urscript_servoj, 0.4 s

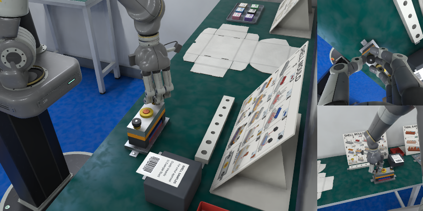R joints -47 12 -28 122 -11 53 41, 472 135 114, 6 -5 -100, 78 -62 7, 21, tips 0 -21 175, 30 7 174, 0 24 178, -30 8 174. Torso joints 667. Camera 870 -525 670, -40 68 -61, 88 47 -5
servoj([-0.8116, 0.2007, -0.4929, 2.1371, -0.1986, 0.9204, 0.7243])
rq_move(219)
set_thumb([0.000, -0.021, 0.175])
set_index([0.030, 0.007, 0.174])
set_middle([0.000, 0.024, 0.178])
set_ring([-0.030, 0.008, 0.174])
set_torso([0.667])

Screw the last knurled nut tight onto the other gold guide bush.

servoj([-0.9378, 0.2658, -0.6431, 2.0829, -0.1628, 1.0169, 1.4738])
rq_move(244)
set_thumb([0.000, -0.007, 0.170])
set_index([0.030, 0.008, 0.174])
set_middle([0.000, 0.004, 0.172])
set_ring([-0.030, 0.009, 0.174])
